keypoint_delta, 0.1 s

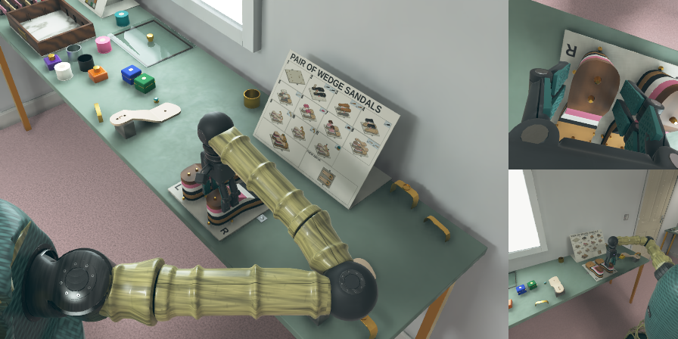R -88 1047 968, 1 100 1, -65 0 76, 71. Base. Camera 1138, 0 70 71, 100 0 0

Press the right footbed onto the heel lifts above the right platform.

R500500500497500503503500496 B500500500
